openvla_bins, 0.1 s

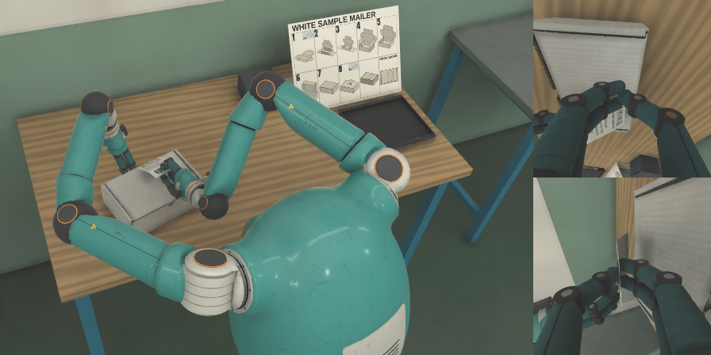R -270 -19 1555, -61 -36 70, 13 83 54, 0, tips 0 -10 145, 12 2 146, -12 2 146. L -380 -33 1555, 7 57 82, -63 -61 48, 0, tips 0 3 144, 12 -4 147, -12 -6 146. Base. Camera 2123, 10 -66 -75

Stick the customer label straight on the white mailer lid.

128 130 130 128 129 129 0 128 128 128 128 128 128 128 128 128 134 124 134 117 130 125 0 128 128 128 128 128 128 128 128 128 128 128 128
